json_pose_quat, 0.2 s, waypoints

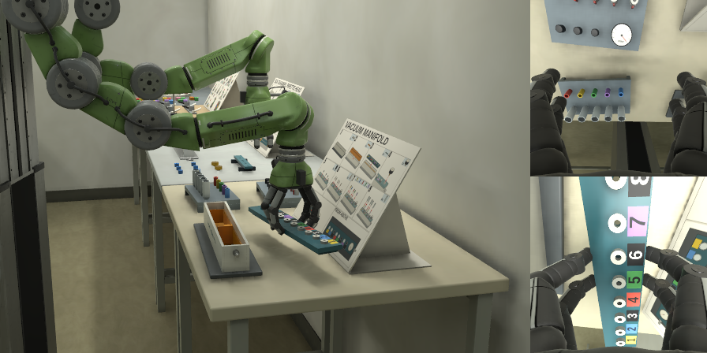R 592 -90 922, 0 0 -100, 87 50 0, 52, tips 18 -34 146, 18 34 146, -18 34 146, -18 -34 146. L 483 314 1043, 0 0 -100, 31 -95 0, 126, tips 18 74 147, 18 -74 147, -18 -74 147, -18 74 147. Base. Camera 634 -1548 1384, -7 97 -23, 100 7 0
{"right": {"position": [0.592, -0.090, 0.922], "rotation": [0.001, 0.501, 0.865, 0.002], "gripper": 0.052, "thumb": [0.018, -0.034, 0.146], "index": [0.018, 0.034, 0.146], "middle": [-0.018, 0.034, 0.146], "ring": [-0.018, -0.034, 0.146]}, "left": {"position": [0.483, 0.314, 1.043], "rotation": [0.000, -0.988, -0.155, 0.001], "gripper": 0.126, "thumb": [0.018, 0.074, 0.147], "index": [0.018, -0.074, 0.147], "middle": [-0.018, -0.074, 0.147], "ring": [-0.018, 0.074, 0.147]}, "base": [0.000, 0.000, 0.000]}

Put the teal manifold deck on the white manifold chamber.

{"right": {"position": [0.580, -0.089, 0.960], "rotation": [-0.002, 0.397, 0.918, 0.001], "gripper": 0.037, "thumb": [0.018, -0.016, 0.142], "index": [0.018, 0.010, 0.140], "middle": [-0.018, 0.009, 0.140], "ring": [-0.018, -0.009, 0.140]}}
